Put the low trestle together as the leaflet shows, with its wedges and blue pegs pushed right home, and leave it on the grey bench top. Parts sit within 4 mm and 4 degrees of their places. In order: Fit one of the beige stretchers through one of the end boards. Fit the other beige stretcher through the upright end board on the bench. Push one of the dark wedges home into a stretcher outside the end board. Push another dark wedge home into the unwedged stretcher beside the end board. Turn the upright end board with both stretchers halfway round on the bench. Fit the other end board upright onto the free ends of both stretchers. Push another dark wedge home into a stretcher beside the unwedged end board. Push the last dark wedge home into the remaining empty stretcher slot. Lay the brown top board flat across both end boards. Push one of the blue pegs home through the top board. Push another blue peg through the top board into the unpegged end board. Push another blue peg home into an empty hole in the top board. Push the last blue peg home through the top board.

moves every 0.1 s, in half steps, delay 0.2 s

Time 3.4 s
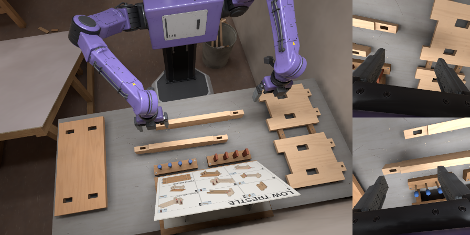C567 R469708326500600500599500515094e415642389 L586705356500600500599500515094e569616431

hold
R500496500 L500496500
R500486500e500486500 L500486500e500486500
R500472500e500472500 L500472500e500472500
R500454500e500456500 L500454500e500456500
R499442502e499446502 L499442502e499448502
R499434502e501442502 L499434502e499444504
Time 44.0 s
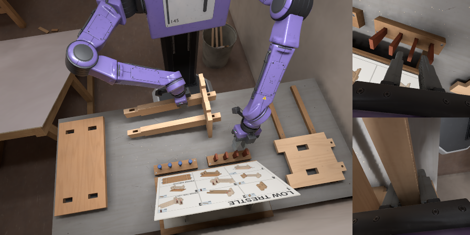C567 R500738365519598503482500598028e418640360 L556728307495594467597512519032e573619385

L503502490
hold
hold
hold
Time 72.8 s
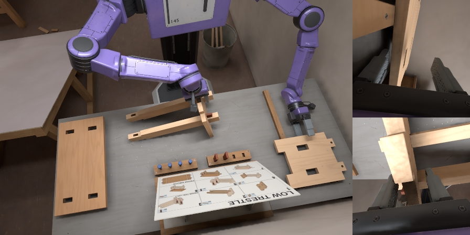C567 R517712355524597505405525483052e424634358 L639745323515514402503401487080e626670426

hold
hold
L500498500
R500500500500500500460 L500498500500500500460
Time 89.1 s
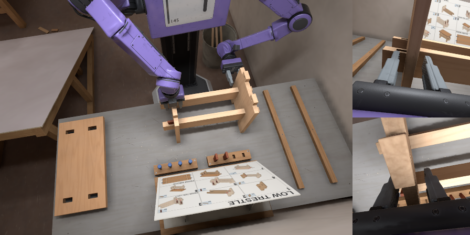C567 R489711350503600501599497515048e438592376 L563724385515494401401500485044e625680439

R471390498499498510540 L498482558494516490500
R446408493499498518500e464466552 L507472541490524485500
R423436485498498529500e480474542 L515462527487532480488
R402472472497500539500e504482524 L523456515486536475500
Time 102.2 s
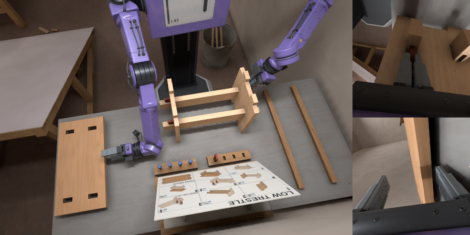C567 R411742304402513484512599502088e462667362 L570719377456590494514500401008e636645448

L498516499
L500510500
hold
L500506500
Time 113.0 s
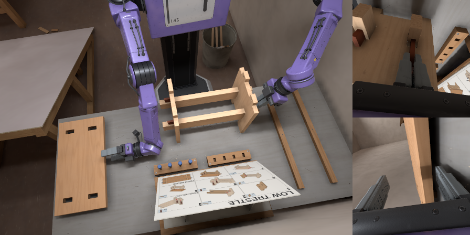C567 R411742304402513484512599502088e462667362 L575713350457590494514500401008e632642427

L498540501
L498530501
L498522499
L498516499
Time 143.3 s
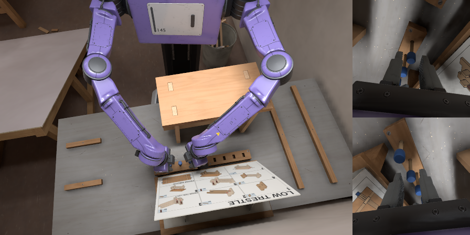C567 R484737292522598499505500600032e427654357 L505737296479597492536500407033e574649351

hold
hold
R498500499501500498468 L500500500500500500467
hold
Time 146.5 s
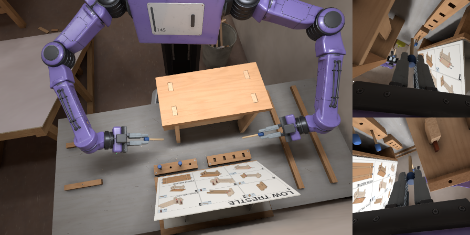C567 R461706314593533514492482598016e381663382 L580709320410543493521529407016e625650400

R457468548506502448500 L607472591489490547500
R459466549506502448500 L598472596489490547500
R466468548508500450500 L586468599488490549500
R477470545507500454500 L572466599486490548500
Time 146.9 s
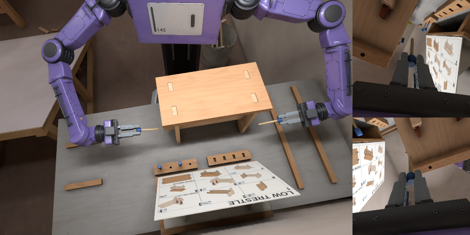C567 R454700322599504513488482598016e377669391 L598704334403517486519529406016e627649408

R491476539504500464500 L555464592487492546500
R506482531503502474500 L533464582488492542500
R515488521502500484500 L509470563490494535500
R518494511 L491476541493496525500
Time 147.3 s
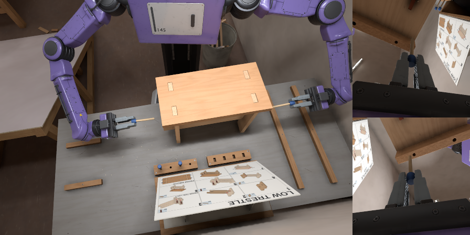C567 R452696329598482512485483597016e375672396 L608699349402490480517527405016e628648413

R515500506501500496500 L481484522496498515500
L481492509498500508500
L485498502
hold
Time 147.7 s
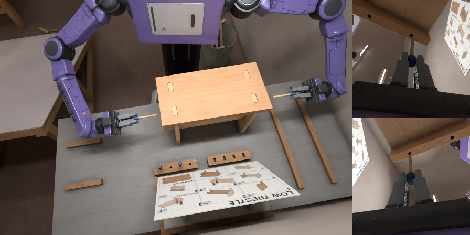C567 R454695331597478512484482597016e375672396 L606695354405478479516526405016e628647416

hold
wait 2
R504498499 L496498501
R506498500 L492498500
R512498501 L488498499
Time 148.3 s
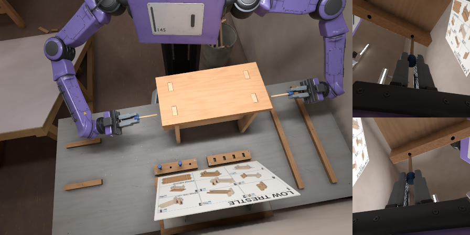C567 R454695331597478511484482597016e375672396 L605695354405478479515526405016e628647416

R514498502 L486500498
R516498502 L484500498
R518498503 L482498497
R520500504 L480498498
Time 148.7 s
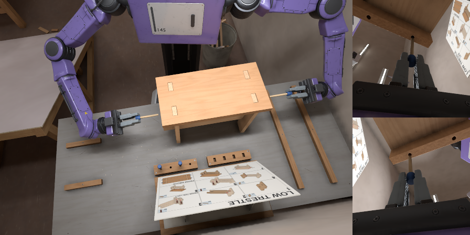C567 R456695331597478511484482597016e375673396 L603695354405478479515526405016e629646417

R520500504 L480500496
R516500502 L484500498
R512500501499500502500 L488500499
R506500502
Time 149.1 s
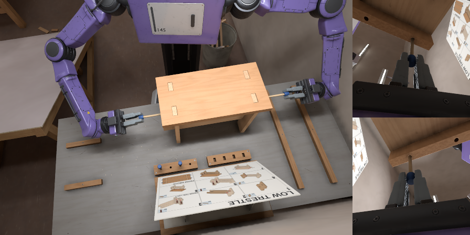C567 R460695331597478512484482597016e376673395 L600695354405478479515526405016e629646418

hold
hold
hold
R518500503 L482500497
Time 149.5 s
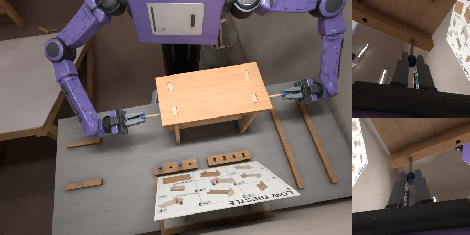C567 R461695331597479512484482597016e376673395 L599695354405478479515526405016e629646418

R536500506 L464500494
R552500508 L446500491
R557500510 L443500490
R556500509 L444500491
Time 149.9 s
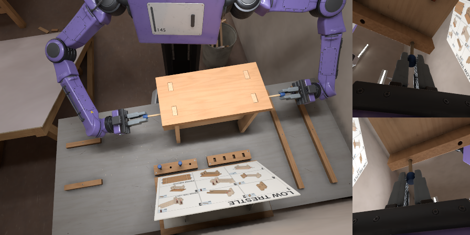C567 R465695332597479512484482597016e377674394 L594695353405478479515526405016e629645418

R549500510 L452498493
R538500506 L462498494
R526498505e506512500 L472498496
R515500504e506512500 L482500497
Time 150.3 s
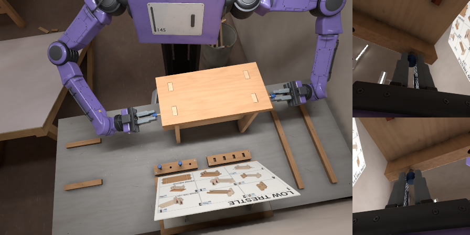C567 R474695333597479512484482597016e378675393 L586695351405478479515526405016e629645419

R508500502500500500516e503508503 L488500499500500500516
R504500501e502502501
hold
hold
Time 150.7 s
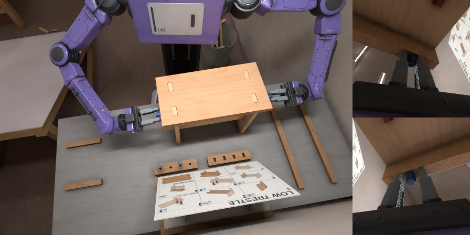C567 R476695334597479512484482597032e379676393 L583695351405478479515526405032e629645419

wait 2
R498500499 L502500499
R481502495 L521502500501500496500
R460504487499500504500 L543506495500500494500
R446508477499500512500 L559516483502500486500
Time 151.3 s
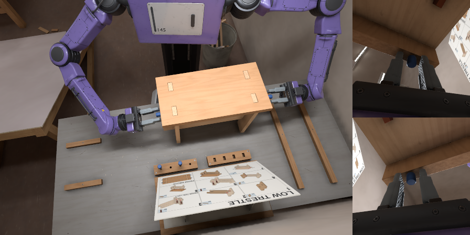C567 R476695334597479512484482597032e379676393 L583695351405478479515526405032e629645419

R450514469496500522500 L558528464504502480500
R465522461495498532500 L540542439508504471500
R480530453493498540500 L517552418510506463500
R492534448494498544500 L488556403512508458500
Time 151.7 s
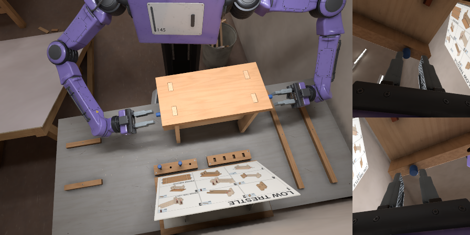C567 R468696330598486512486482597032e377673392 L592698348403486479517525405032e628647415

R500536448493500548500 L462556398513508454500
R506536450493500548500 L440548398511508453500e485522442
R507536452492500550500 L422540401511508453500e485518450
R509536453493498548500 L409532410511508453500
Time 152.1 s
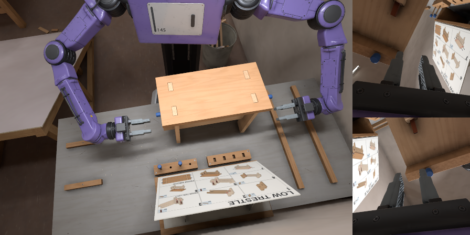C567 R466702322598511513489482598032e379667386 L590707332402510484518528406032e626651404

R509536453493500548500 L399524417509508453500
R511534453493500548500 L390516425509508455500
R511534453492500550500 L384514434507506454500
R511532453492500550500 L376512444507506454500
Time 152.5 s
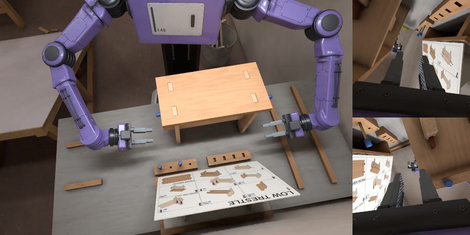C567 R468708314592538513493484598032e384662379 L575713318407536491520528406032e623653395

R509534455490502549500 L374512452506504456500
R509532455490502549500e545468459 L372512460504504455500
R508532457490502549500 L373512464504502457500
R510530457491502547500 L372514468502502457500e446486420
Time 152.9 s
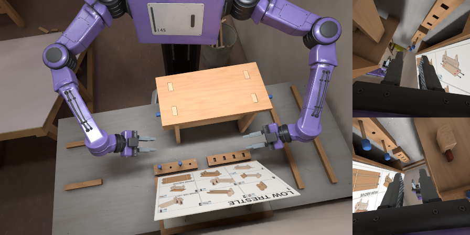C567 R470714306578562511497486599032e391656371 L555715308419558496523527407032e618651384

R508530458491502547500 L374514469500502456500
R507530460491502547500 L373516470500502456500
R507530460490502549500 L373518472498500456500
R506530462489502547500 L373520472498498456500
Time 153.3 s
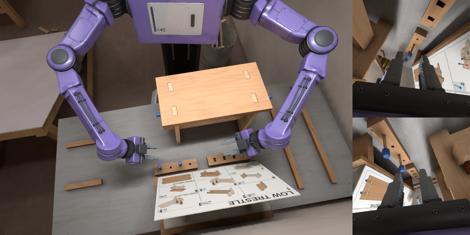C567 R471719299558581507501491600032e400651364 L534717303436577499528522406032e608648371

R506528464489502545500 L375520473496498455500
R504528472491502539500 L378524474494498457500e363470424
R504526478493502533500 L385526474491496458500e356478436
R502524486494502521500 L401530474491496464500
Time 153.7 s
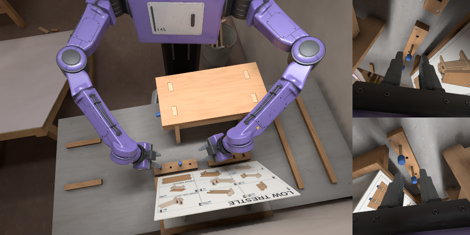C567 R472724293535594502504496600032e412647359 L513721298457590497532513406032e588642356

R502518492 L421530478492496471500
R499512498498500506500 L450528484495498480500
L471522492497498489500
R502502501 L490514497
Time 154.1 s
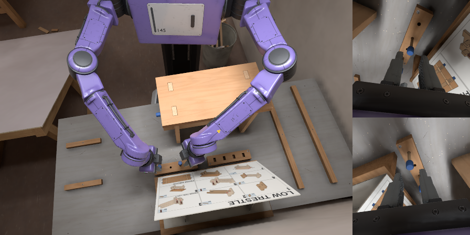C567 R472728290523597499505500600032e417647358 L497726294475597492536502407032e567641350

hold
hold
L500502500
hold
